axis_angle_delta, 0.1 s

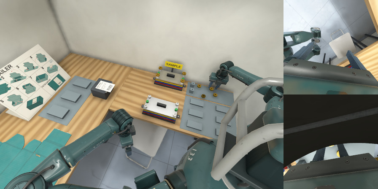R 505 -519 889, 7 -7 -99, -65 -76 0, 38. L 320 221 998, 0 0 -100, 100 -10 0, 110. Base. Camera 67 263 1654, 58 -26 -77, -39 -92 2

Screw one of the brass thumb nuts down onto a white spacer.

right position: 0.0 0.0 -0.2; rotation: -0.74 -0.33 -0.58 0.1
left position: 0.0 0.0 0.0
base: 0.0 0.0 0.0
